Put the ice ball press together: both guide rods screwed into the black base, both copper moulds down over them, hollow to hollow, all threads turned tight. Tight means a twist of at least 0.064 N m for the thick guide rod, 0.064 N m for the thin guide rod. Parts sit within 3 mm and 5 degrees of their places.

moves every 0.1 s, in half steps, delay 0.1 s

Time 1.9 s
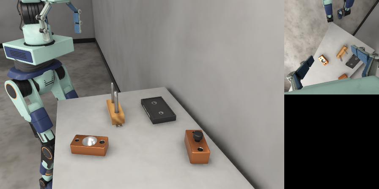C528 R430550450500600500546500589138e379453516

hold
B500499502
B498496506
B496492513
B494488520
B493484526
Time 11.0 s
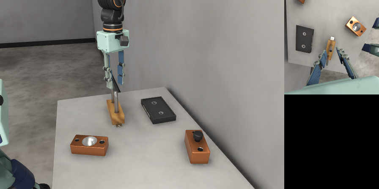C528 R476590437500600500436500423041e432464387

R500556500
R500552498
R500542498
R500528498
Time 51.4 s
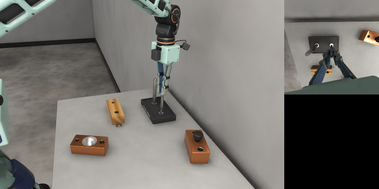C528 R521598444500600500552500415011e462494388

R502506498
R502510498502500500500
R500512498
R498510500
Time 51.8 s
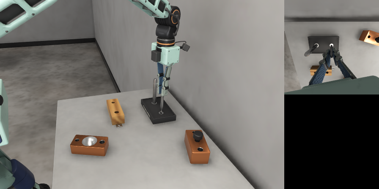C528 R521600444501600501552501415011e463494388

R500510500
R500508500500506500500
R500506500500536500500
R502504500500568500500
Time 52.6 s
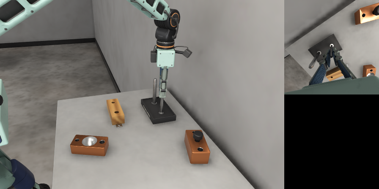C528 R521601444501600501481501402011e460492393

R502504500498614500500
R502504500500612500500
R500504500500612500500
R500504500500612500500
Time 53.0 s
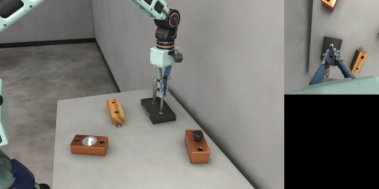C528 R521602444501600501415501448011e457490399

R500504500500614500500
R500504500498612500500
R500504500498612500500
R500504500500612500500
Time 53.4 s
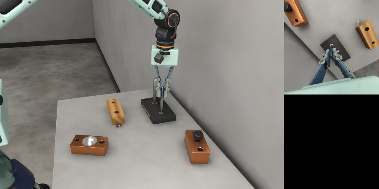C528 R521602444501600500404500528011e454489406

R500504498500612500500
R500502500500610500500
R500502500500612500500
R500502500500612500500
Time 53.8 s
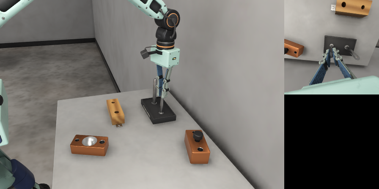C528 R521602444501600501456500590011e451489411

R500502500500612500500
R500502500500610500500
R500502500500610500500
R500502500500612500500
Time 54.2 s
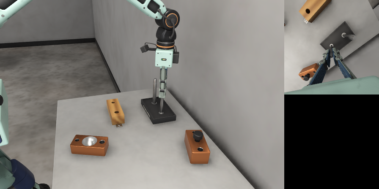C528 R521602444501600501537499593011e448490417

R500502500500612500500
R500502500500610500500
R500502500498612500500
R500502500498612500500
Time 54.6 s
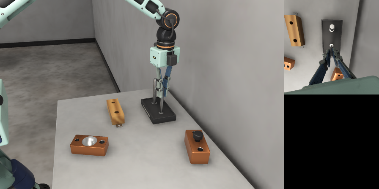C528 R521602444500600501594499535011e445492423

R500502500500610500500
R500502500500610500500
R500502502498610500500
R500502502498610500500
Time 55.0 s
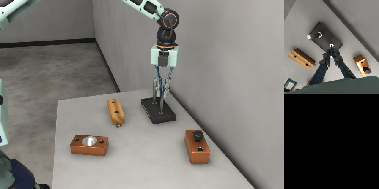C528 R521602444500600501589500455011e443495428

R500502500500600500500
R500502500500582498500
R500502502500548498500
R500502500500518500500
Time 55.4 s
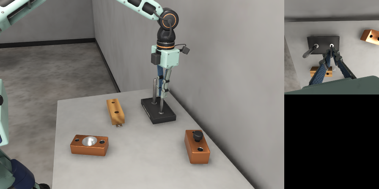C528 R521602444501600501542500409011e441497432

hold
hold
R500502500500500500513
hold
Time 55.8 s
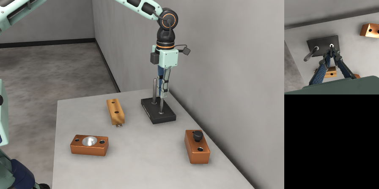C528 R521602444501600501538501408011e441497432

hold
hold
R500500500500480500500
R500500500500448500500
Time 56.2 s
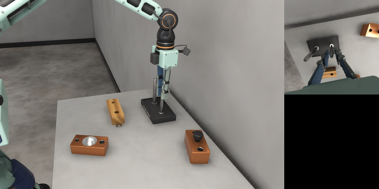C528 R521602444500600501540501408024e441497432

R502500500500420500500
R502500500500400500500
R500498502500392500500
R500498500500390500500
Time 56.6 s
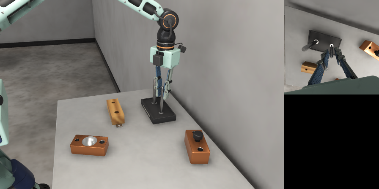C528 R521602444500600501586500449024e443494427

R500500500500390500500
R500500500500388500500
R500500500500388500500
R500498500500390500500
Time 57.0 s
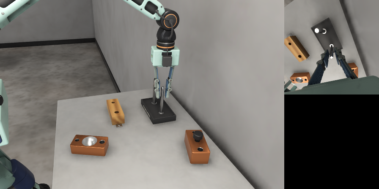C528 R521602444500600500595500530024e446492422

R500498500500390500500
R500500500500390500500
R500500500500390500500
R500500500500390500500
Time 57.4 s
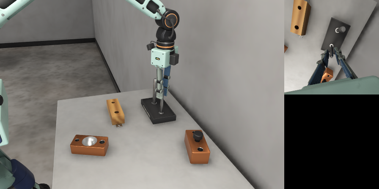C528 R521602444501600500543500590024e449490416

R500500500500390502500e512498477
R500500500500390502500
R500500500500390500500
R500498498500388500500
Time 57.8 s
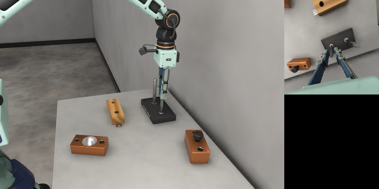C528 R521602444500600500462500592024e452489410

R500500498500390500500
R500500500500390500500
R500500500500390500500
R500500500500390500500
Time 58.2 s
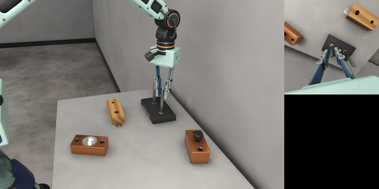C528 R521602444501600500406500534024e455489404

R500502500500390500500
R500500500500390500500
R500500500500388500500
R500500500500390500500
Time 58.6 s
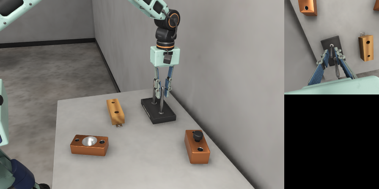C528 R521602444501600500411501454024e458491398

R500500500500392500500
R500500500500390500500
R500500500500388500500
R500500500500388500500
